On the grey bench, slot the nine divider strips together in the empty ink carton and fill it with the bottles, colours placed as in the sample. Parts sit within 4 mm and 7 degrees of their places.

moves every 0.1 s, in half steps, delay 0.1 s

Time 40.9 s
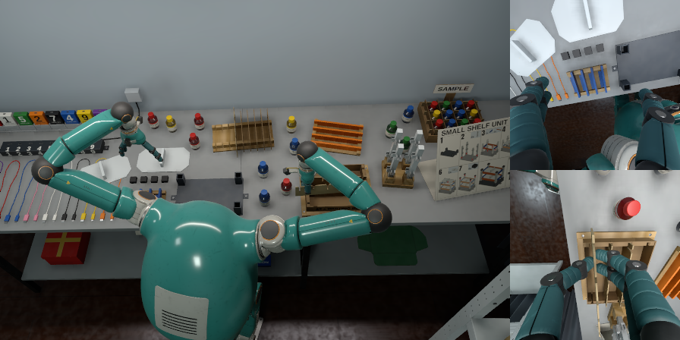C555 R534849471504600506498494600000t500492645i512507646m488507646e580800411 L382825497499600500596501473126t500575645i512426647m488426647e323782454

R500512500500504500500
hold
hold
hold
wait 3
R516500500
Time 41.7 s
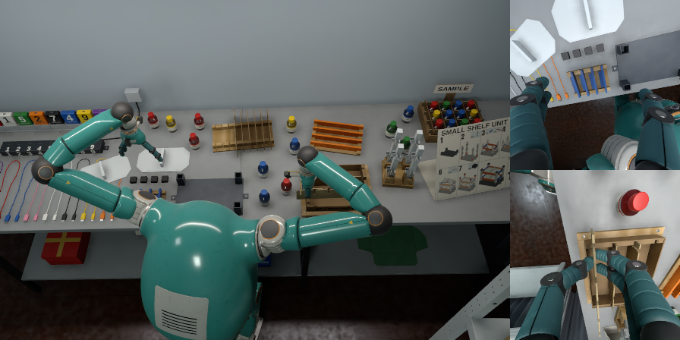C555 R535852471504600506502493600000t500492645i512507646m488507646e580801410 L382825497499600500596501473126t500575645i512426647m488426647e323782454

R530500499
R536502497502500500500
R538504497
R536510499502498500500
R528518499
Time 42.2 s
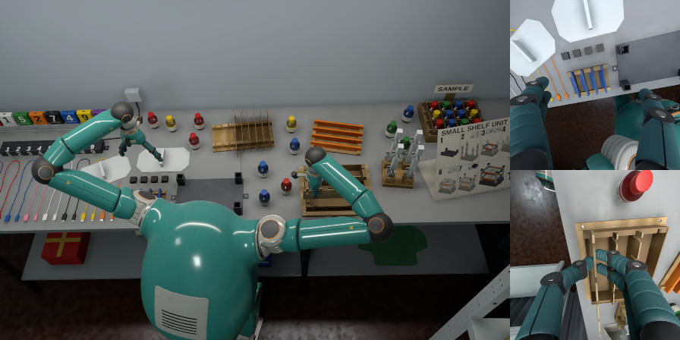C555 R542853470504600507502492600000t500492645i512507646m488507646e580802404 L382825497499600500596501473126t500575645i512426647m488426647e323782454

R516524498502500498500
R506526500
R500522500
R498516500
R496510500
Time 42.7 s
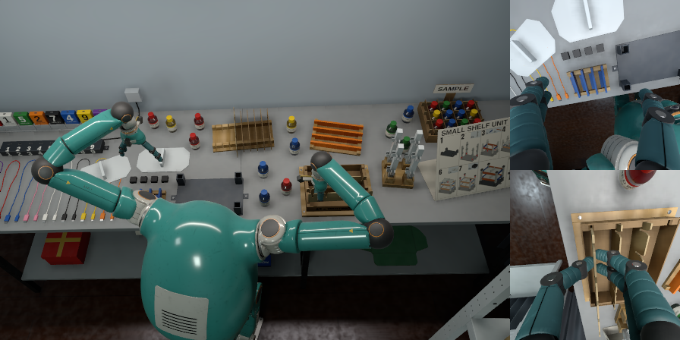C555 R546859470504600509501491600000t500492645i512507646m488507646e580803400 L382825497499600500596501473126t500575645i512426647m488426647e323782454

R494508500
R496510500500500502500
R500512500
R502516500500500504500
R502520500500500506500
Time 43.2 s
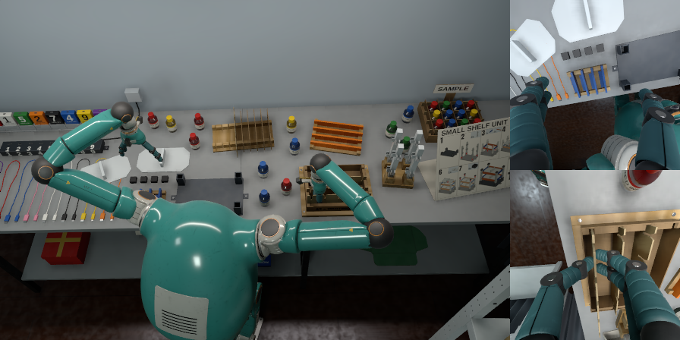C555 R546862470504600509501491600000t500492645i512507646m488507646e580803400 L382825497499600500596501473126t500575645i512426647m488426647e323782454

R504514500
hold
R500500500
hold
hold
R500510500
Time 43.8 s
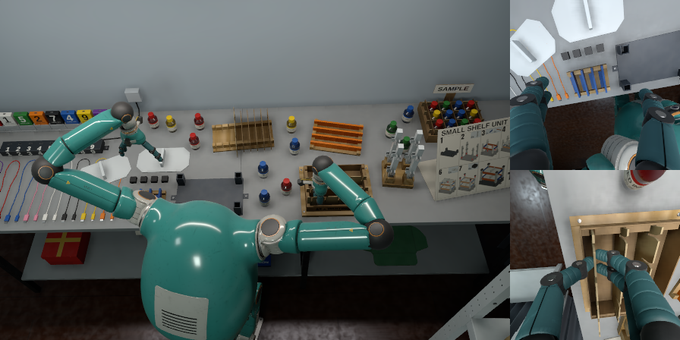C555 R546865470501600509502491600000t500492645i512507646m488507646e580803399 L382825497499600500596501473126t500575645i512426647m488426647e323782454

R500518500500500502500
R502522500
R502520500
R500518500
R500512500
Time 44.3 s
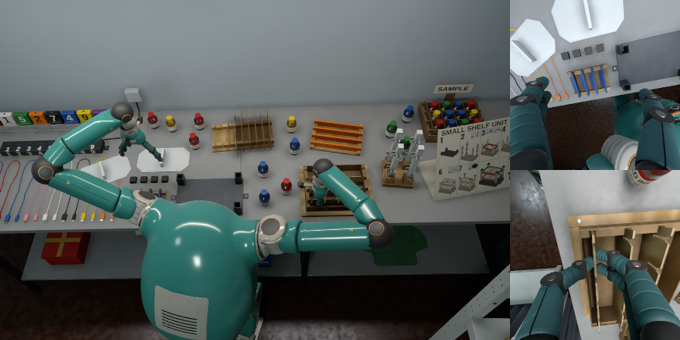C555 R546869470500600508502492600000t500492645i512507646m488507646e580803399 L382825497499600500596501473126t500575645i512426647m488426647e323782454

R500506500
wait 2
Rt500506497i500495498m500495498
Rt500500501i500499500m500499500
Rt500498500i500502500m500502500
Rt500497500i500503500m500503500
Ri500503500m500503500
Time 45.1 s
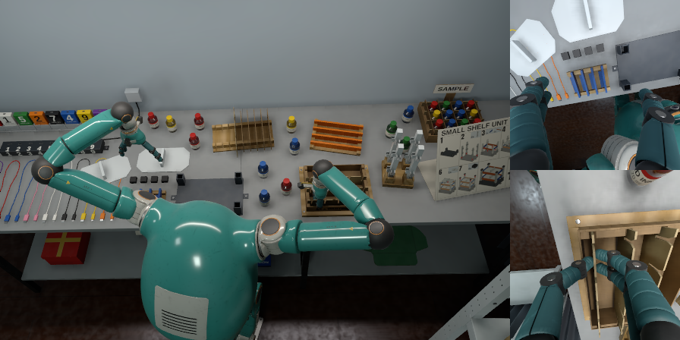C555 R546870470500600509502491600000t500490646i512508647m488508646e580803400 L382825497499600500596501473126t500575645i512426647m488426647e323782454

hold
Rt500499500i500503500m500502500
Rt500499500
R500488500t500499500
R498466500m500501500
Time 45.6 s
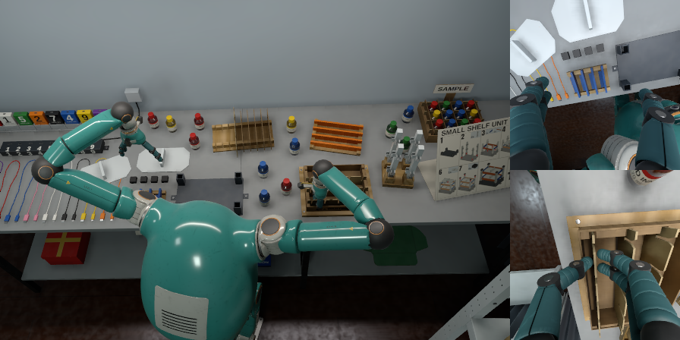C555 R546871470500600508502492600006t500488645i512511647m488511646e580803400 L382825497499600500596501473126t500575645i512426647m488426647e323782454

R488450512500494500500
R467442533500480500500
R449452551500470500500
R438470558500466500500
R436486560500464498500
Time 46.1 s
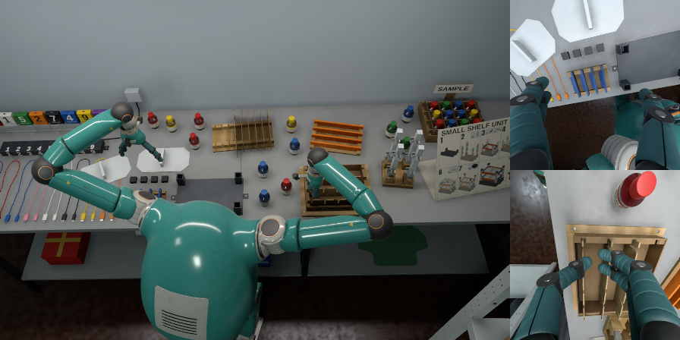C555 R540858477499600509488491599007t500487645i512512647m488512646e580802409 L382825497499600500596501473126t500575645i512426647m488426647e323782454

R436496560500464498500
R436500560500464500500e481494596
R440502556500464500500e478494585
R443500554502464500500e474498579
R443500554502464500500e472502575
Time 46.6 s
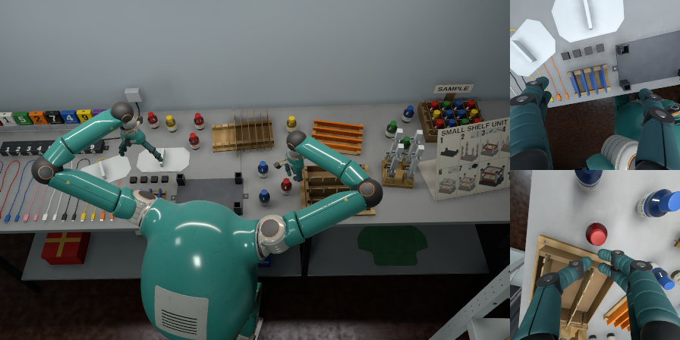C555 R522857493497600508455492589008t500487645i512512647m488512646e576801436 L382825497499600500596501473126t500575645i512426647m488426647e323782454

R445500555500464500500e466502575
R445502553500466500500e462502571
R445502553500466500500
R445500553500464500500
R445498553500464500500
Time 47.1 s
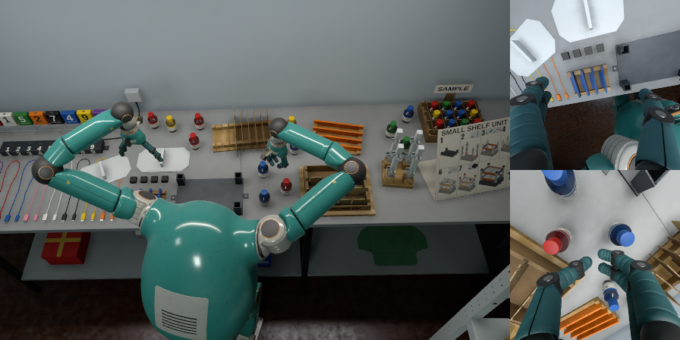C555 R506857508495600506428492569008t500487645i512512647m488512646e566802457 L382825497499600500596501473126t500575645i512426647m488426647e323782454

R445500553500464500500
R445500553502464500500
R443500554502464500500e443502552
R440500556500466500500e437504552
R440500556500466500500e433508550
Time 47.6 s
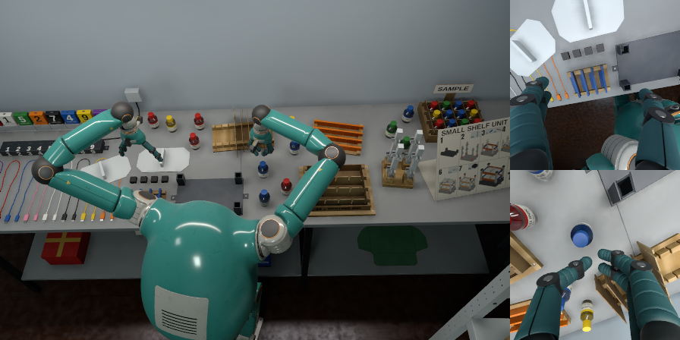C555 R490857523494600504409493540008t500487645i512512647m488512646e552803474 L382825497499600500596501473126t500575645i512426647m488426647e323782454

R438504558500464500500e429510546
R436504560500464498500e419506544
R436506560502466498500
R438512556502468500500
R453520545500474500500
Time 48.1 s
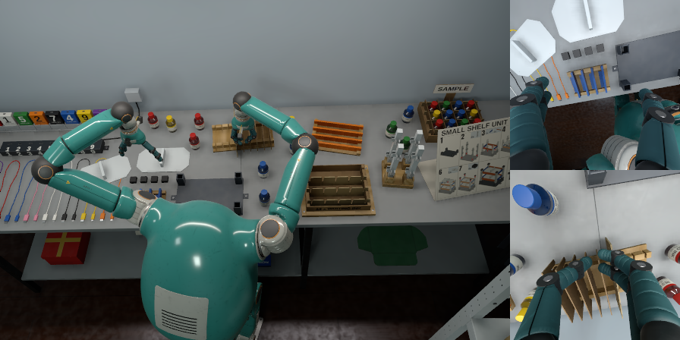C555 R473857539494600501400494507008t500487645i512512647m488512646e530806487 L382825497499600500596501473126t500575645i512426647m488426647e323782454

R471522529500484500500
R488518514502492500500
R496508504502496500500
R500502500
hold
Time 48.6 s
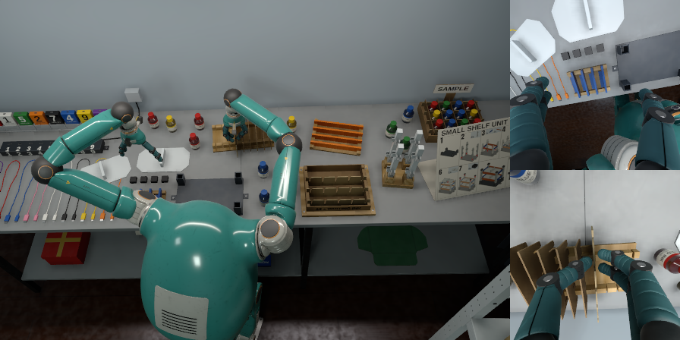C555 R465862546494600500400494493008t500487645i512512647m488512646e518810491 L382825497499600500596501473126t500575645i512426647m488426647e323782454

hold
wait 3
R500516500
R500532500
R500534500
R500526500
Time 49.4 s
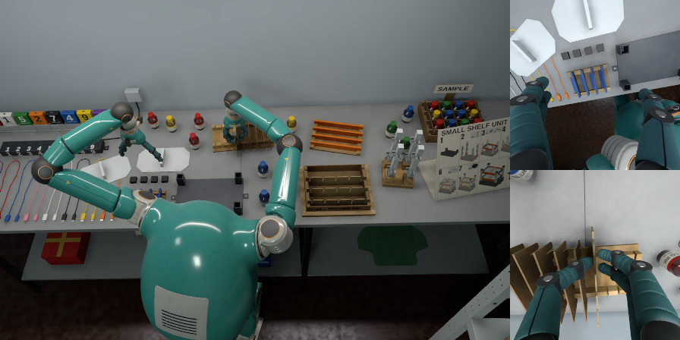C555 R465865546494600500400494493008t500487645i512512647m488512646e519812491 L382825497499600500596501473126t500575645i512426647m488426647e323782454

R500516500
hold
hold
Rt500504500i500496500m500497500
Ri500495500m500496500
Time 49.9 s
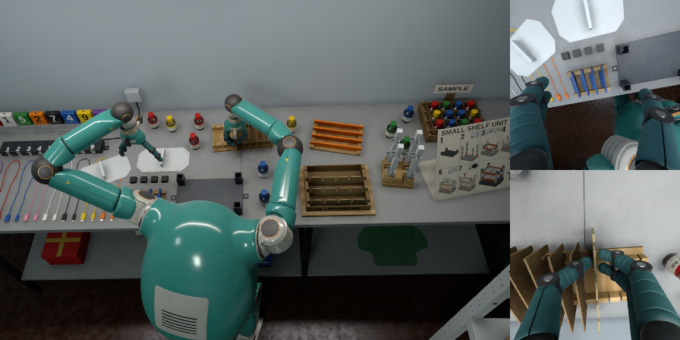C555 R465869546494600500400494493007t500487645i512512647m488512646e519814491 L382825497499600500596501473126t500575645i512426647m488426647e323782454

Rt500504500i500495500m500496500
Rt500504500i500495500m500496500
Rt500499500i500499500m500495500
Rt500502499i500498499m500499499
Rt500507497i500494497m500496498
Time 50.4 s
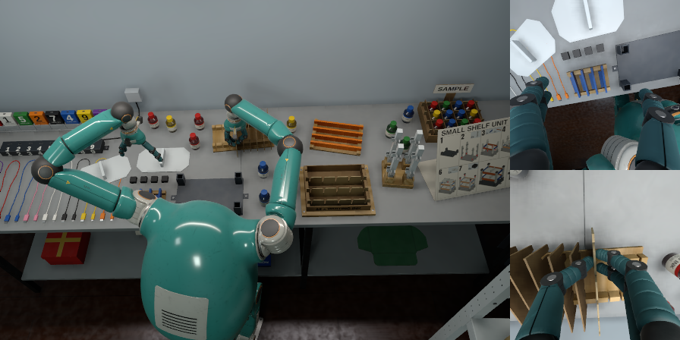C555 R465869546494600500400494493001t500490646i512508647m488508647e519814491 L382825497499600500596501473126t500575645i512426647m488426647e323782454

Rt500513494i500491496m500494496
Rt500513494i500490496m500492496
Rm500491496
hold
hold
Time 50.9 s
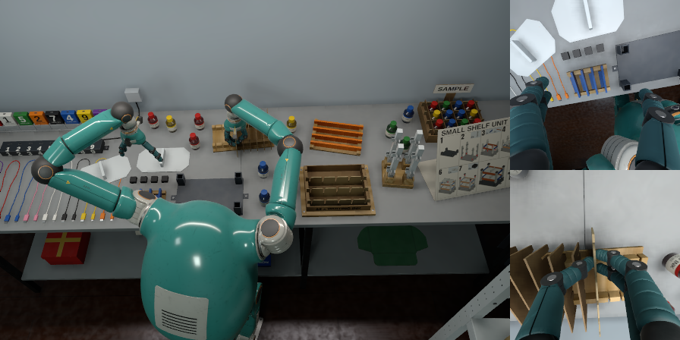C555 R465869546494600500400494493000t500492645i512507647m488507646e519814491 L382825497499600500596501473126t500575645i512426647m488426647e323782454

R500496500
R500478500
R500454500e496468496
R502430498
R508412496500502500500
